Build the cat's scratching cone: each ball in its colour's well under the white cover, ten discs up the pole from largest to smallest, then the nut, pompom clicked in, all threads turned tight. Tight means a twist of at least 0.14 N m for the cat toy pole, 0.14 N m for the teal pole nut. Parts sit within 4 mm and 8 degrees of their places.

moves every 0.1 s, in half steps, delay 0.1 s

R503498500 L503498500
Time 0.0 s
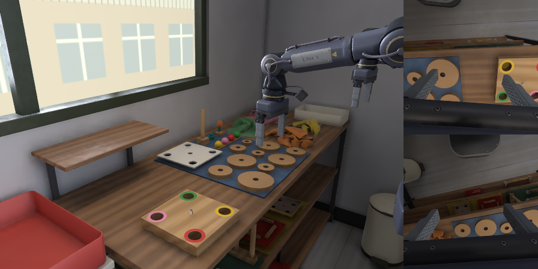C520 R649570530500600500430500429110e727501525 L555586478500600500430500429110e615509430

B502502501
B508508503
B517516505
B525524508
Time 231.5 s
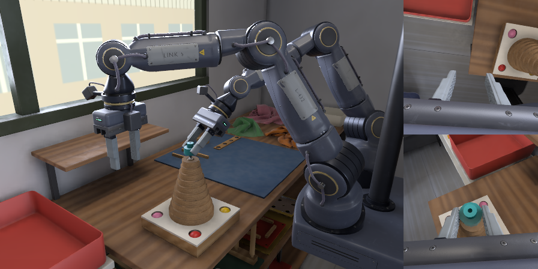C520 R491586456439570463448500585037e594511503 L458574411501600500557500582050e534511428

R500502503
R502508501
R503510500
R504512501
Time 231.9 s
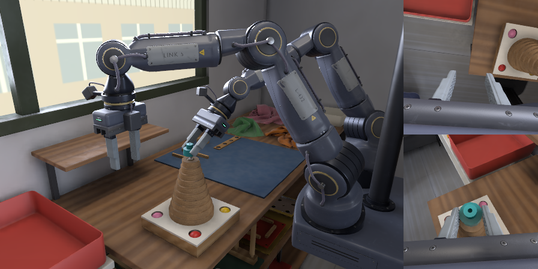C520 R491587456439570463448500585037e594512503 L458574411501600500557500582050e534511428

R503510503
hold
hold
hold
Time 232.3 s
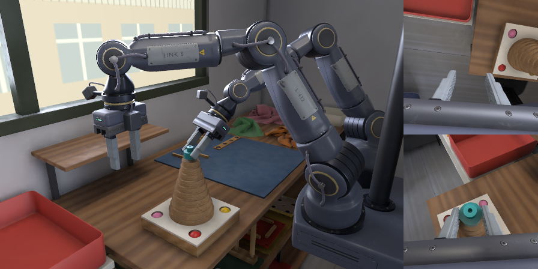C520 R491589456439570463448500585037e593512503 L458574411501600500557500582050e534511428

hold
R503500500500500500518
hold
hold
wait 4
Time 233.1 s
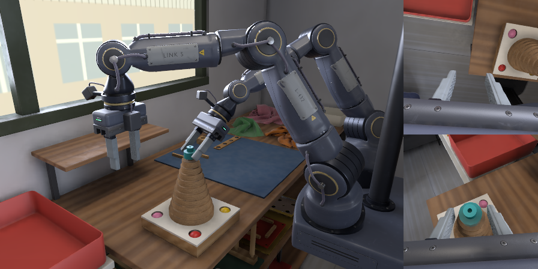C520 R491589456439570463448500585055e593512503 L458574411501600500557500582050e534511428

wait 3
R503498503
hold
R504498501
hold
hold
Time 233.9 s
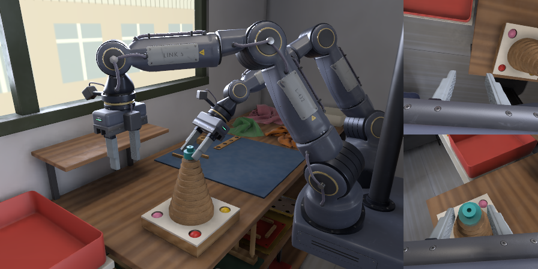C520 R491589457439570463448500585055e593512503 L458574411501600500557500582050e534511428

R518482510 L508498507499502502507
R533466521 L512498513
R541462536 L518498519502502501500
R539474547500500500483 L520500523500504500500
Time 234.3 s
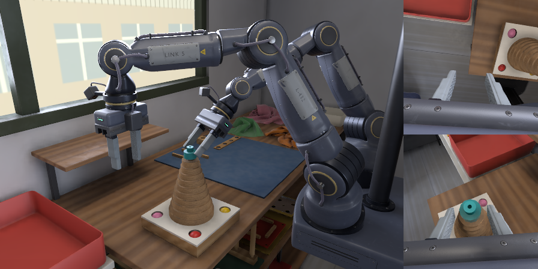C520 R494586458439570463448500585055e597510505 L459574412500600500557500582050e536511428

R540490570 L523502528500506500500
R543500591 L526500534500506500500
R544508605499502502500 L531498535500504500500
R541512608499506502500 L532500536500504500500e528488511
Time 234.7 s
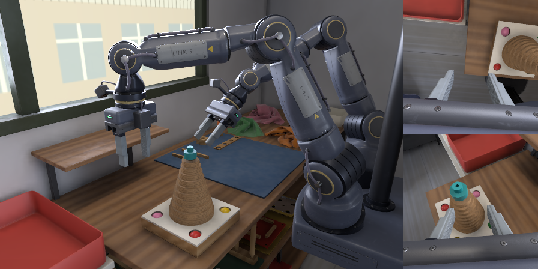C520 R502583472439570463448500585054e605507515 L463575417500600500560500580057e540508429

R535516605499510502500 L529502536500506500500
R531520610497516503500 L529502536500506500500
R524524609498520506500 L531500535500506500500
R522528612498522506500 L532500536500506500500
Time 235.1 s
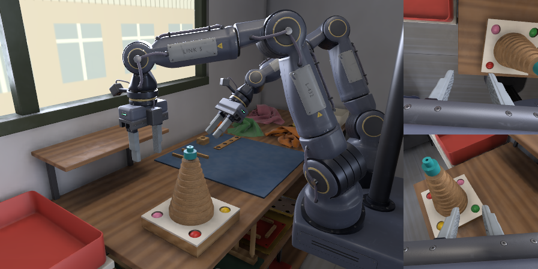C520 R509586494435568466454500589038e614507528 L468575425500600500563500578057e546505430

R519530612496524507500 L531500538500506500500
R518532614498528509500 L529500536500506500500
R515532614498530509500 L531500535500506500500
R515532611498530509500 L531500535500506500500
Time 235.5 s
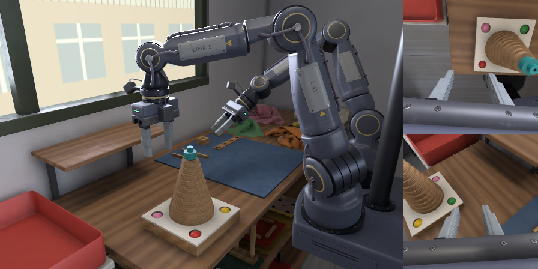C520 R513592517427564477470500595038e620511540 L474576432500600500566500575057e552503430

R515534611499530510500 L531500535500506500500
R513534615499532510500 L532502536500506500500
R513532613499532510500e519542557 L531500535502506501500
R515532611499530510500e519544551 L529500533502506501500
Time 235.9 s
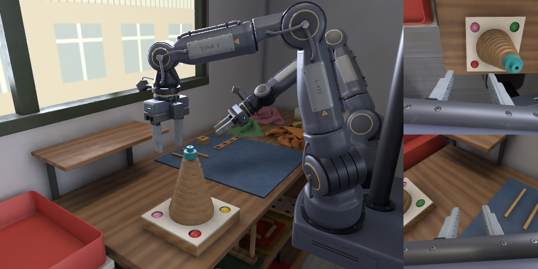C520 R516600540419559493491500600038e625518552 L480576440500600500569500572057e556501429

R515534614501530511500e519548551 L531502535500506500500
R515534614502530510500e519550548 L529502536500506500500
R515532611502528510500e519550546 L528502538500506500500
R516532612502528507500e517552544 L528502535501506498500
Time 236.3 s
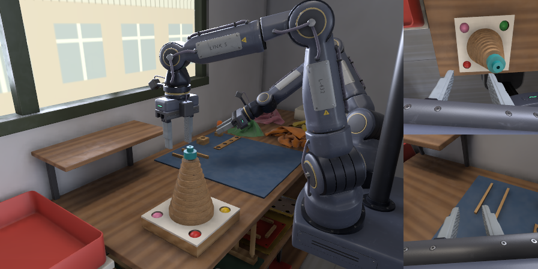C520 R518606563416553510512500599038e630527563 L486577447500600500572500569057e561500429

R516532612502526507500e515552540 L526506534501506498500
R517532611503526508500e514554536 L522508530500506500500
R519534612503526508500e512556535 L519514524
R519532612503524508500e512556532 L515518516500502500500
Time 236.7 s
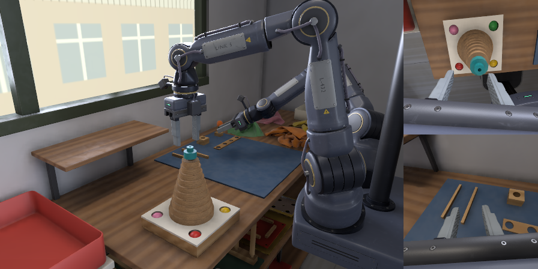C520 R521614586417548527530500595038e633538571 L491578454500600500575500566057e563500430

R518532614503524508500 L509522508
R517532611503524505500 L505522504500502500500
R517530608503522505500 L503520500
R519530609505522507500 L501518498
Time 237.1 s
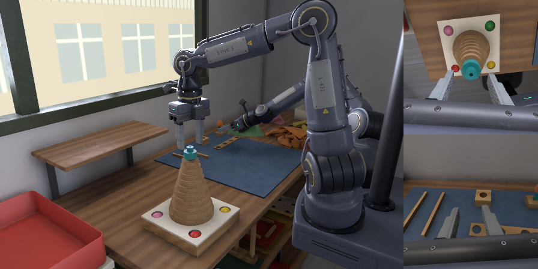C520 R525621610420543542546500589038e635549577 L493582457500600500576500565057e563500432

R519532609505522507500 L501518498
R520532611505522507500 L501518498
R520532611505522507500 L500518497
R518530604506522505500 L501516496
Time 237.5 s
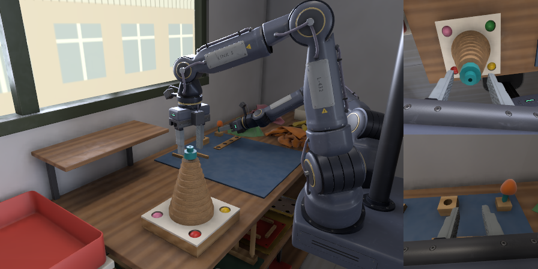C520 R529628633426539555559500581038e635563581 L493586457500600500576500565057e562500433

R516524588505520504500 L503516497
R513518567503514503500 L501514498
R507506535502508501500 L501508498
hold
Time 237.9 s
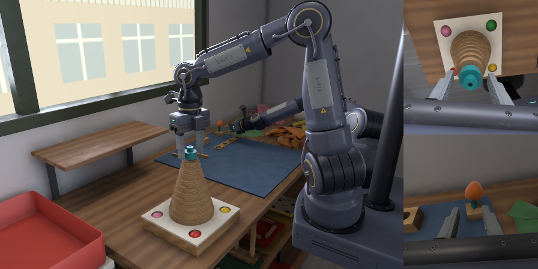C520 R532633652432535565569500572038e633574583 L493590457500600499576500565057e562501434

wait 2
R500498497
hold
R498498496
R497498495
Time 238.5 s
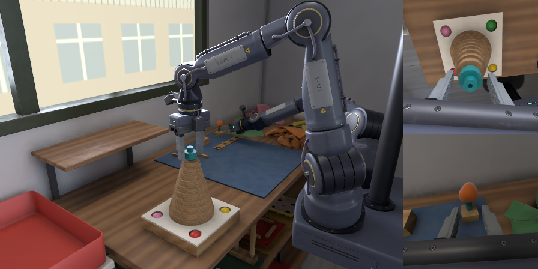C520 R532634653433535566570500571038e632575583 L493590457500600500576500565057e562501434

hold
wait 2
L500498497
L498498499500500500476
hold
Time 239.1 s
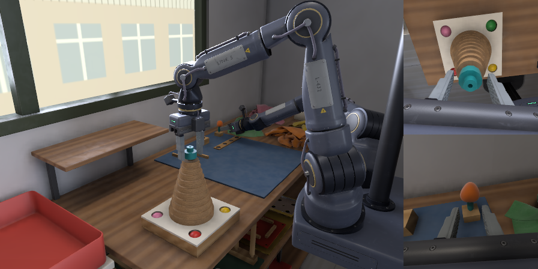C520 R532634653433535566570500571038e631574582 L493590457500600500576500565057e562501434

L500500497
hold
hold
hold
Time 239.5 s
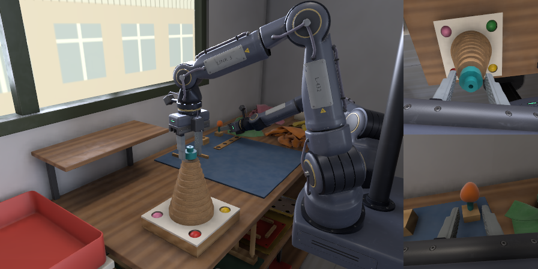C520 R532634653433535566570500571038e631574582 L493590457500600499576500565041e561501435

hold
hold
L500498497500506500495
L500498497501544498500
L500498497501586498500
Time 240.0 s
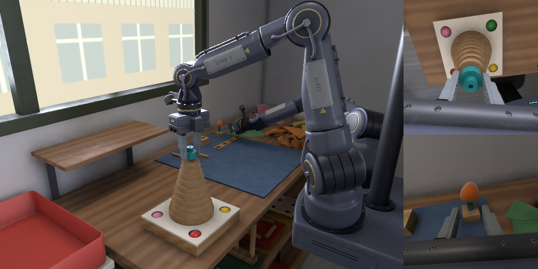C520 R532634653433535566570500571038e631574582 L493590457500600499579500561037e561501434

L501500498501608498500
L501500498501614498500
L501498498501614498500
L501498498501612498500
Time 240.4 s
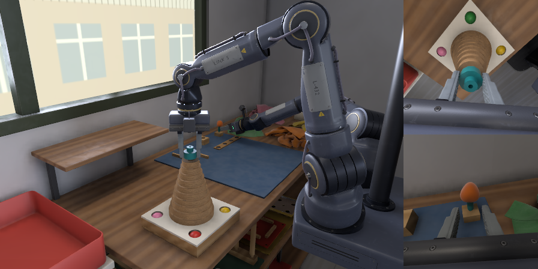C520 R532634653433535566570500571038e631574582 L493590457500600499600500491037e558500427

L503498497501614498500
L503498497501612498500
L503500497500614497500
L503500497498614499500
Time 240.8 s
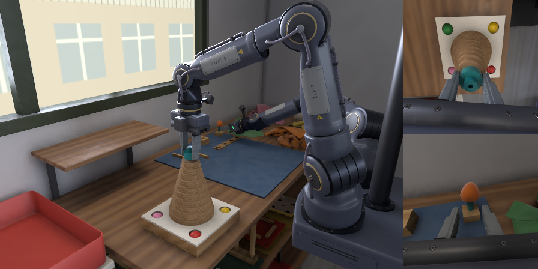C520 R532634653433535566570500571038e631574582 L492590457499600500563501422037e556501421

L503500497498612499500
L503500497498614499500
L503500497498616499500
L503498497498614499500
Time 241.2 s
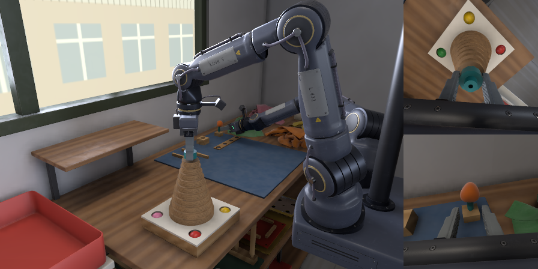C520 R532634653433535566570500571038e631574582 L492590457500600500488500401037e554501417

L501498496498612499500
L501500496500614500500
L501500496500612500500
L501500496499612502500
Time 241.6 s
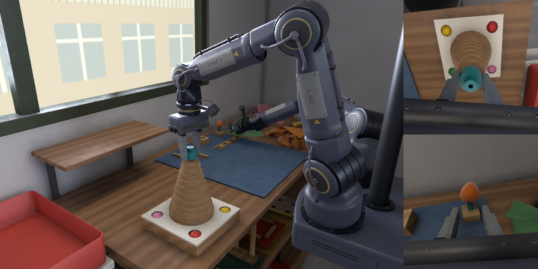C520 R532634653433535566570500571038e631574583 L493590457500600501421500439037e552502415

L501500496500614500500
L501500496500612500500e497502500
L501500496500614500500
L501498496500612500500
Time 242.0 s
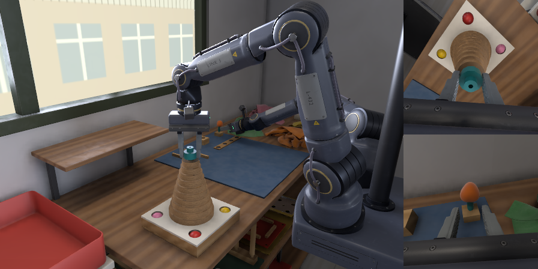C520 R532634653433535566570500571038e631574583 L493590457500600500401500514037e551503413

L501498496500616500500
L501500496500614500500
L501500496500612500500
L500500497500604500500
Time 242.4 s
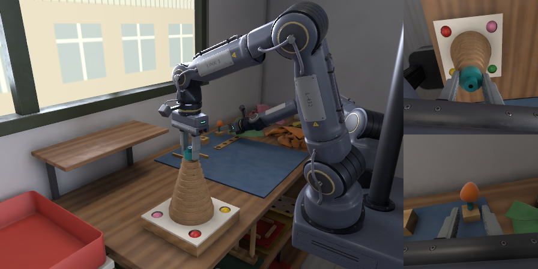C520 R532634653433535566570500571038e631574582 L493590457500600500442500581037e550503412

L500498497500568500500
L500498497500528500500
hold
hold
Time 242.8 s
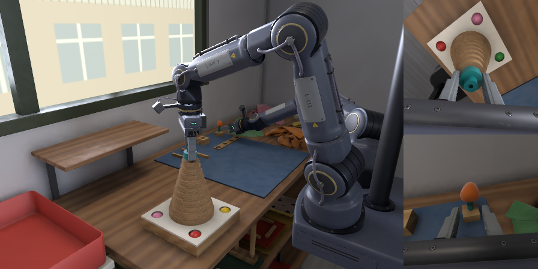C520 R532634653433535566570500571038e631574582 L493590457500600500479500598037e550503411

L500498497500500500512
hold
hold
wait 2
L501500498
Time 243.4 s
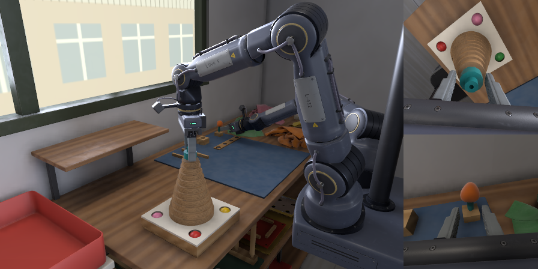C520 R532634653433535566570500571038e631574582 L493590457500600500479500598049e549503411

L501500498500492500500
L501500498500454500500
L501498498500414500500
L501498498500392500500
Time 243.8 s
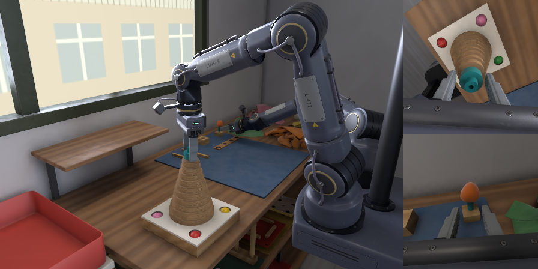C520 R532634653433535566570500571038e631574582 L493590457500600500460500591049e550503411

L501498498500386500500
L501500498499386502500
L501500498499388502500
L501500498500386500500
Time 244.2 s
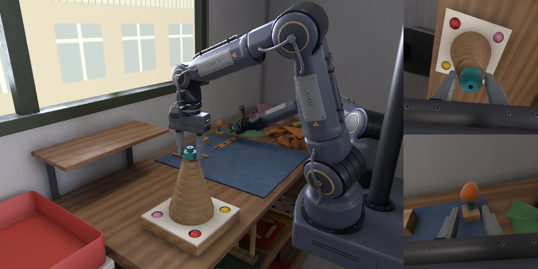C520 R532634653433535566570500571038e631574582 L493590457500600500406500535049e550503412

L501498496500386500500e507496517
L500498497500388500500
L501498498500386500500
L501500498500388500500
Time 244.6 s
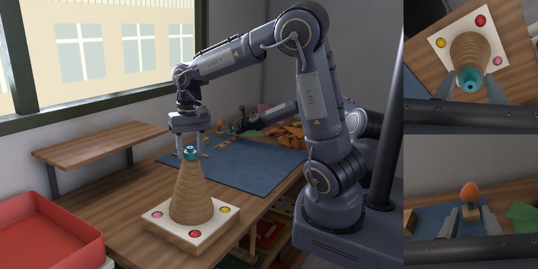C520 R532634653433535566570500571038e631574582 L492590457500600500410500457049e552502415

L501500498500388500500
L501500498500388500500
L501498498500386500500
L501498498499388502500
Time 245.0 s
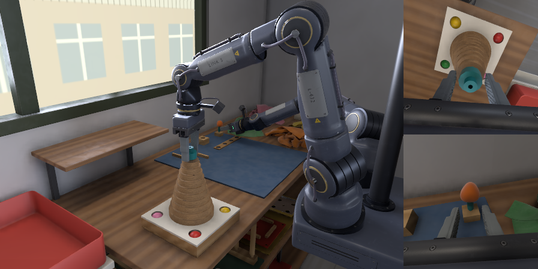C520 R532634653433535566570500571038e631574582 L493591457500600500468500405049e553502417

L503498497499388502500
L503500497502386501500
L500500497502384501500e510496525
L500500497500388500500
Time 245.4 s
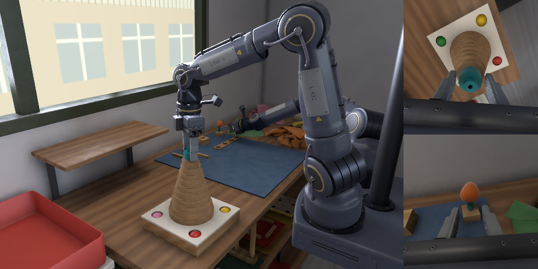C520 R532634653433535566570500571038e631574582 L493590457500600500545500411049e554501419

L501498498500386500500
L501498498500388500500
L501498498500386500500
L501500498500386500500
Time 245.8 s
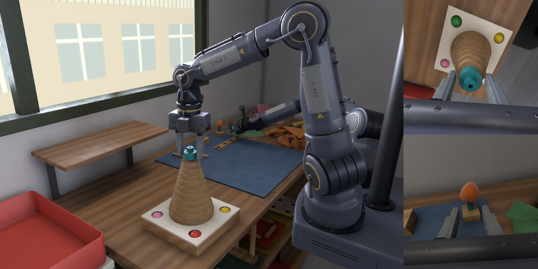C520 R532634653433535566570500571038e631574582 L493590457500600500596500471049e557501424

L503500497500388500500
L503500497500388500500
L500498497499394502500
L500498497499432502500
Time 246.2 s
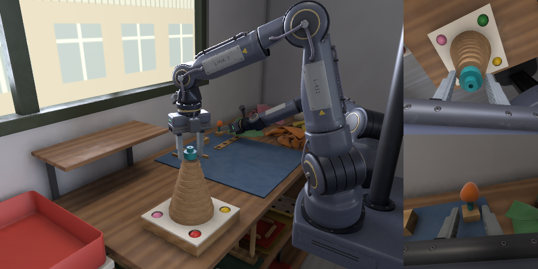C520 R532634653433535566570500571038e631574582 L493591457501600500588499548049e559500430

hold
hold
L501500498500502500484
hold
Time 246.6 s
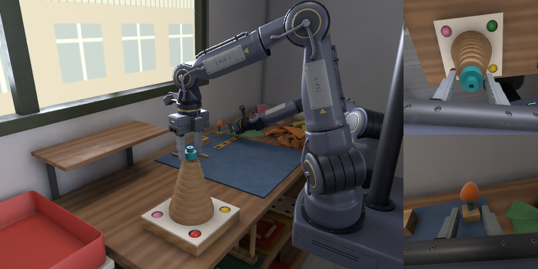C520 R532634653433535566570500571038e631574582 L493590457500600500576500565049e561501433

hold
hold
hold
hold
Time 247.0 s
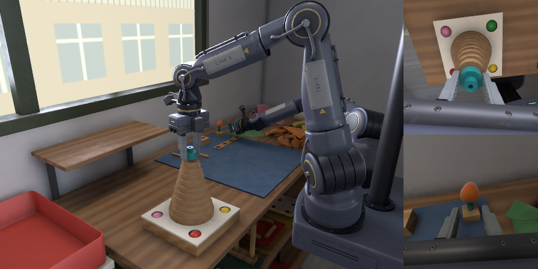C520 R532634653433535566570500571038e631574582 L493590457500600499576500565037e561501433

L500498497502506501500
L500498497502544501495
L500500497500586500500
L500500497501608498500
L503500497501610498500
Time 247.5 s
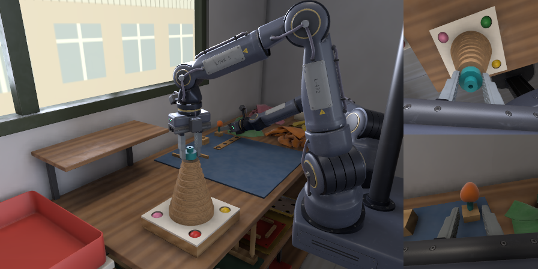C520 R532634653433535566570500571038e631574582 L493590457500600500592500539037e559500430

L503500497500612500500
L503500497500614500500
L500500497501612498500
L500500497500614497500
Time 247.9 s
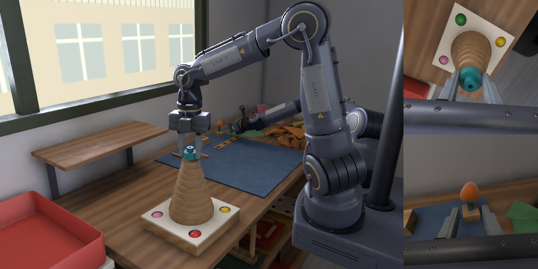C520 R532634653433535566570500571038e631574582 L493591457499600500593501463037e557501423

L503500497498614499500
L503500497500614500500
L501500496500612500500
L501500496498614499500
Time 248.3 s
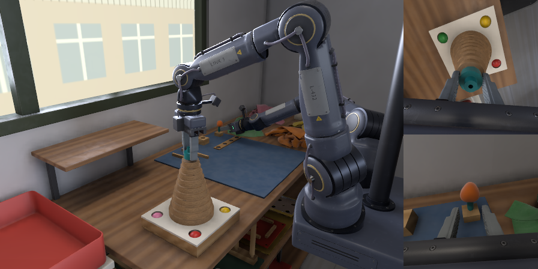C520 R532634653433535566570500571038e631574582 L493591457500600500537501407037e554501419

L503500497498612499500
L503500497500614500500
L501500496500614500500
L501500496500612500500e494502500
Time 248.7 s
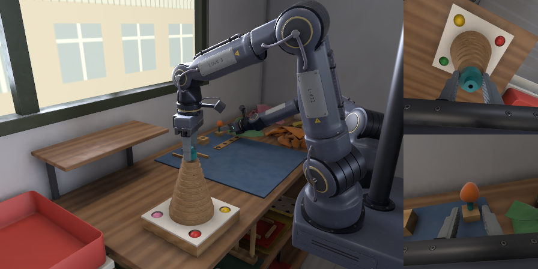C520 R532634653433535566570500571038e631574582 L493591457500600501459500409037e553502416

L501500496499614502500
L501500496499616502500
L501500496500614500500
L501500496500612500500
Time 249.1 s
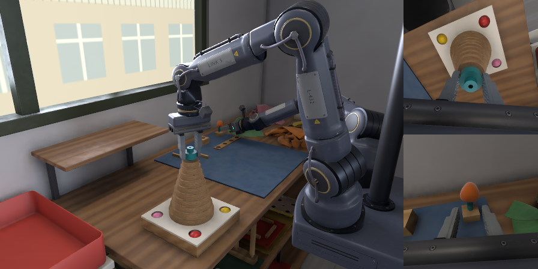C520 R532634653433535566570500571038e631574583 L493591457500600500406500465037e552502414

L500500497500614500500
L500500497500614500500
L501500496500616500500
L501500496500612500500
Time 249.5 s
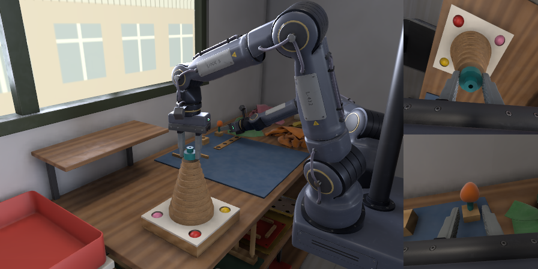C520 R532634653433535566570500571038e631574583 L493591457500600500410500543037e550503412

L501500496500612500500
L500500497500606500500
L500500497500570500500
hold
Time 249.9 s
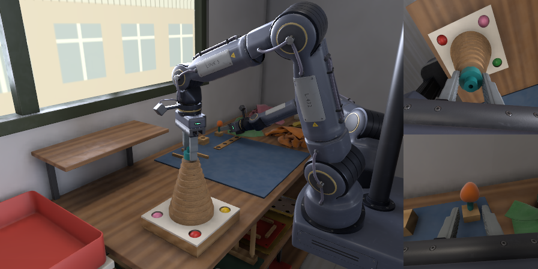C520 R532634653433535566570500571038e631574582 L493591457500600500467500594037e549503411

hold
hold
L500498497500500500512
hold
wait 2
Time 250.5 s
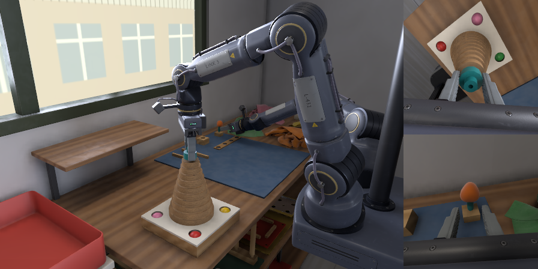C520 R532634653433535566570500571038e631574582 L493591457500600500479500598037e549503411

hold
L501500498
L501500498500476500500
L501500498500434500500
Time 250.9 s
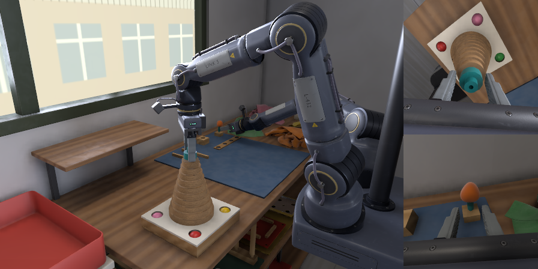C520 R532634653433535566570500571038e631574582 L492591457500600500478500597049e549503411

L501498498500400500500
L503498500502388501500
L503500497500388500500
L503500497500388500500e507496517
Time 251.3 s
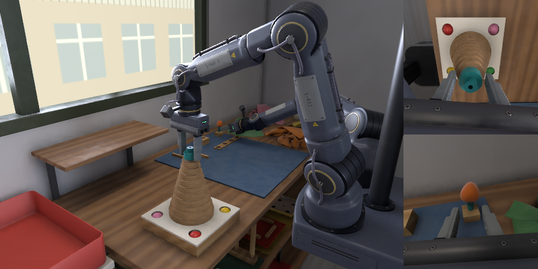C520 R532634653433535566570500571038e631574582 L493591457500600500421500561049e550503411

L501498498500388500500
L501498498500388500500
L500500497500388500500
L501500498500386500500
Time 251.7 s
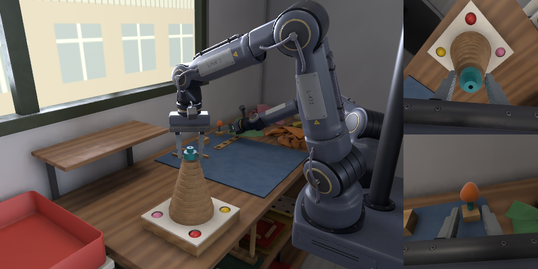C520 R532634653433535566570500571038e631574582 L493591457500600500401500486049e551502414

L501498498500388500500
L501498498500388500500
L501500498500388500500
L501500498500388500500
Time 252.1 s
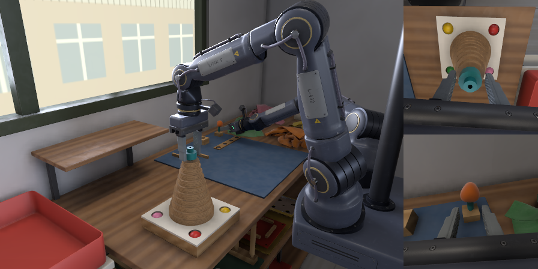C520 R532634653433535566570500571038e631574582 L493591457500600500441500419049e552502415

L501500498500386500500
L501498498500386500500
L501498498500386500500
L501498496500386500500e510498525
